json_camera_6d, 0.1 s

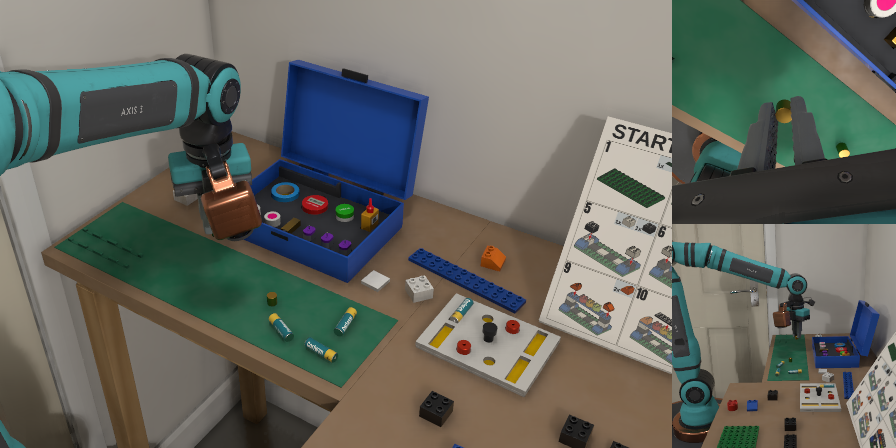R -181 -1 1214, -1 80 60, 96 -16 24, 14. Camera 1582, 0 -80 -59
{"arm": {"position": [-0.181, -0.001, 1.214], "rotation": [-0.286, -0.576, 0.766, 0.958, -0.163, 0.235], "gripper": 0.014}}

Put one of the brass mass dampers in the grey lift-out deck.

{"arm": {"position": [-0.104, 0.015, 1.193], "rotation": [-0.320, -0.560, 0.764, 0.947, -0.195, 0.253], "gripper": 0.008}}
